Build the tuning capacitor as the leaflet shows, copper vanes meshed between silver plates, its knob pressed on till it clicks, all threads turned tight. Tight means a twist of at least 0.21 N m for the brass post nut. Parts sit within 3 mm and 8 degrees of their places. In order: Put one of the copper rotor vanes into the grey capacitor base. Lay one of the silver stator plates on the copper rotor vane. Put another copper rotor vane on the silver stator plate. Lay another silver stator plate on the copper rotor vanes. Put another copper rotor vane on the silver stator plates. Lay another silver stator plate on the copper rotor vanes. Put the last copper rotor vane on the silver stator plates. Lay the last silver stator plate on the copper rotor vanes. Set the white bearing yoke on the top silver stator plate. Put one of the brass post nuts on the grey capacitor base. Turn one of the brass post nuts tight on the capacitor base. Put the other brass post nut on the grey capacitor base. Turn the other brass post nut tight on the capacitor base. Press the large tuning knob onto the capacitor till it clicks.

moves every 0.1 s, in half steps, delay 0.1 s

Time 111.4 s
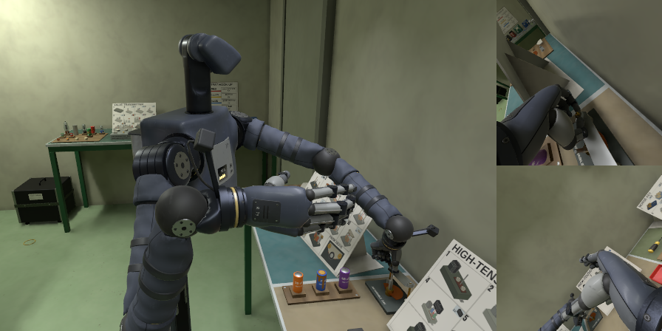C518 R528550378562504579579502438096t515488623i521606624m504606625r487607622l472604602e451622375 L614663477512599494497494400004t518468605i518441608m507456567r490458560l479459554e565585516

hold
hold
L499500502
L499494502t499500501i501504498
L499488502
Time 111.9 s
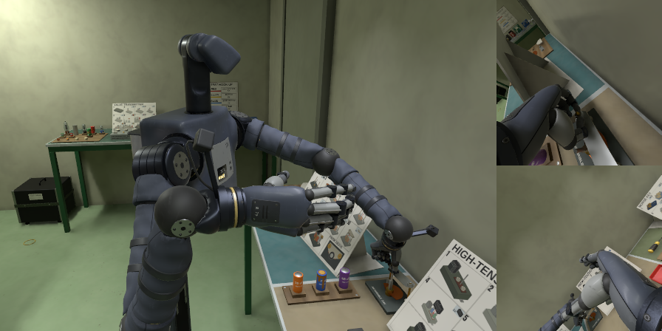C518 R527550378562504579579501438096t515488623i521606624m504606625r487607622l472604602e451622375 L614663477512599494497494400004t518468605i518441608m507456567r490458560l479459554e565585516

L499482502m500500501
L499484502
L500488500
hold
hold
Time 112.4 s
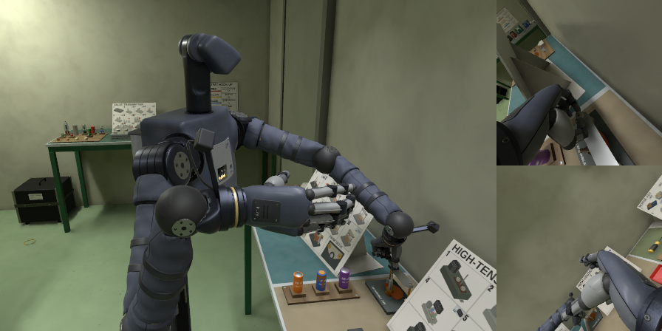C518 R528550378562504579579501438096t515488623i521606624m504606625r487607622l472604602e451622375 L614660478512599494497494400005t518469607i518441608m507456567r490458560l479459554e566583517

hold
L499506502
L497514501
L498522499
L498522499
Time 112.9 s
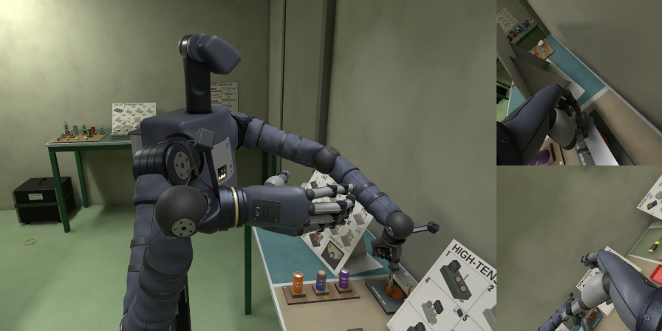C518 R528550378562504579579501438096t515488623i521606624m504606625r487607622l472604602e451622375 L614661478512599494497494400005t518469607i519441608m507456568r490458560l479459554e566584517

L497514501
L499504502
hold
hold
L497516501500500496500
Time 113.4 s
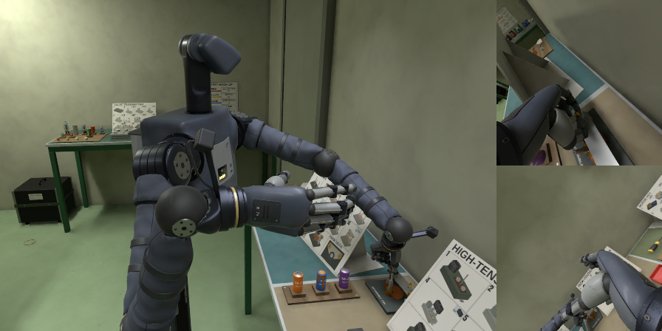C518 R528550378562504579579502438096t515488623i521606624m504606625r487607622l472604602e451622375 L614664478512599494497494400005t518469607i519441608m507456568r490458560l479459554e565586516

L497532501500498493500
L497540501499498494500l500501501
L500536500499500497500i500503499e491514485
L499526502t500500499i500501500l500499500
L500512500t500501500i500499500l500499499
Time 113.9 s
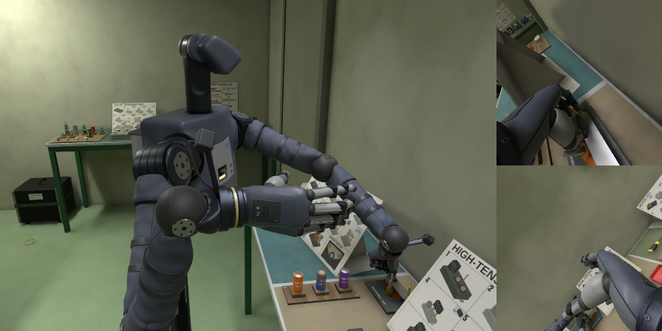C518 R528550378562504579579502438096t515488623i521606624m504606625r487607622l472604602e451622375 L614672478515599494498494400005t518469607i518441608m507456568r490458560l479460555e563590513

Lt500502500i500498500
Lt500504501i500496500
Lt500505501i500496500
Lt499508502i499493500m500500503r500500502l501501502
Lt499507501m500500505r500502503l501501504
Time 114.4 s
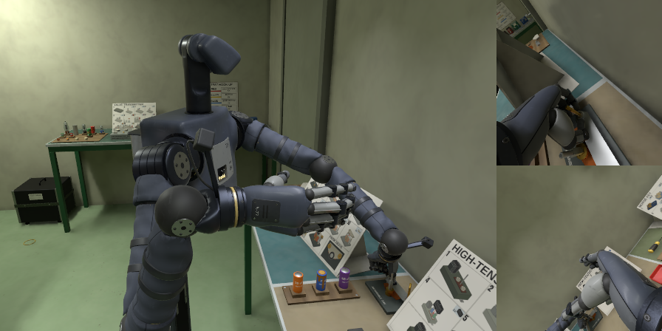C518 R527550379562504579579501438096t515488623i521606624m504606625r487607622l472604602e451622375 L613673478515599494498494400009t518471606i518438608m507456568r490458560l478459554e563590513

Lt499506500m500500505r500502504l500501504
L500500500i500499499r500501503l500501503
L500492500m500500502r500500502
L500486500t499500500r500500502
Lt500497500l500500501
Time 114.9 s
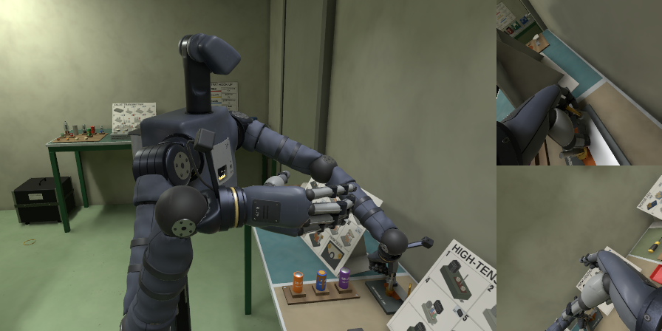C518 R528550378562504579579502438096t515488623i521606624m504606625r487607622l472604602e451622375 L613672478515599494498494400020t517479607i517432608m507456573r490460564l479461559e563590513

L499496502t500495499
Lt501496500
hold
Lt500499500
hold
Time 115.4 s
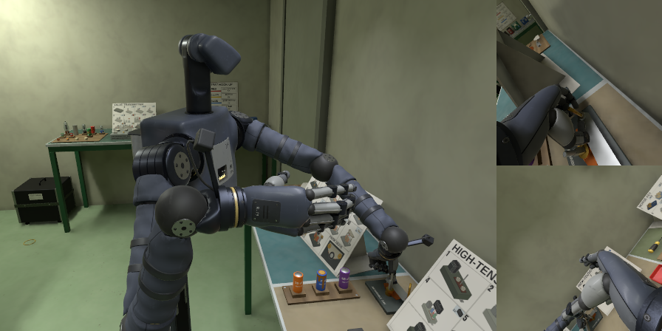C518 R528550378562504579579501438096t515488623i521606624m504606625r487607622l472604602e451622375 L613671478515599494498494400015t517474606i518432607m507456574r490460566l478461560e563589514

L500498500
L500492500
L500486500
L500478500
L500472500
L500464500
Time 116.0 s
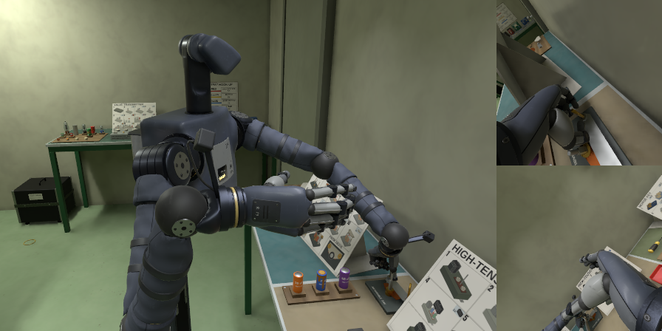C518 R528550378562504579579501438096t515488623i521606624m504606625r487607622l472604602e451622375 L613667478516599494498494400015t517474606i518432607m507456574r490460566l478461560e564587515

L500456500
L499450502
L497444493499504502500t500501500i500499500
L487444473495512504500e511466505
L478440456492522505500e510458506
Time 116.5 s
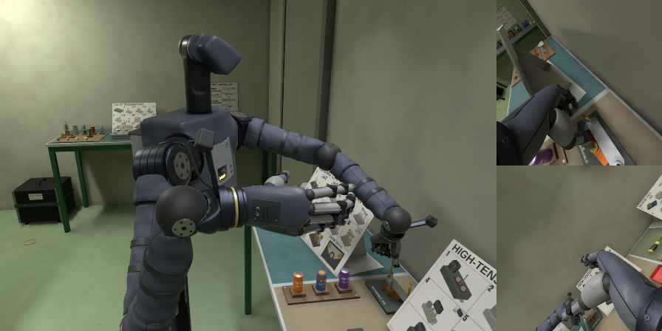C518 R528550379562504579579501438096t515488623i521606624m504606625r487607622l472604602e451622375 L613654476515599492495493400015t517474606i517432607m507456574r490460566l478461560e567581520

L476428459489530502500
L480416471484532499500
L486410481482532495500
L491412492480532494500
L492420497483530494500e507452556
